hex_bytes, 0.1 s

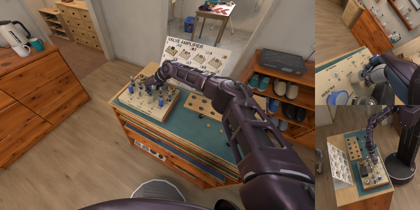R -36 479 464, 2 100 8, -97 0 25, 0, tips 14 42 102, 20 49 105, 4 35 101, -8 34 48, -18 33 43. Base. Head 5 52. Camera 615, 0 79 62, 100 0 0

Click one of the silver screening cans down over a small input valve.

8068027F5800800800E5780179080B80484680380486C80F8017F18217FD80081D800800800800800
